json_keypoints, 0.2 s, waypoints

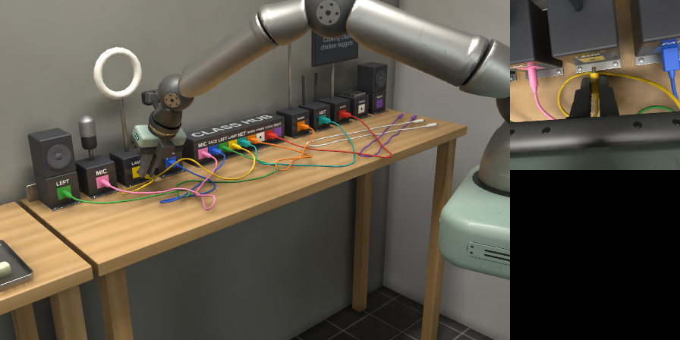R 799 177 41, 49 -1 -87, -33 -93 -17, 9. Camera -73 1084 497, 50 -79 -35, -85 -53 -3
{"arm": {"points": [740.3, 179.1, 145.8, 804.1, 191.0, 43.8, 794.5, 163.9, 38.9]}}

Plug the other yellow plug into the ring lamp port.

{"arm": {"points": [742.4, 176.5, 145.4, 806.0, 187.6, 43.5, 798.1, 164.3, 39.1]}}
